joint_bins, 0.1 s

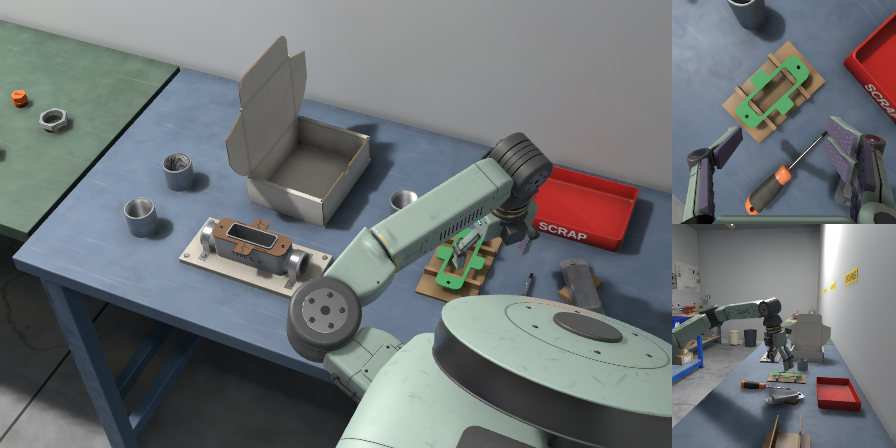R joints -85 107 76 112 81 94 -77, 652 226 88, 15 17 -97, 74 -67 0, 99. Torso joints 591. Base. Camera -361 -51 1249, 60 33 -72, 44 -90 -5

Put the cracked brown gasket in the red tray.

120 129 129 129 135 126 127 211 128 128 128 128
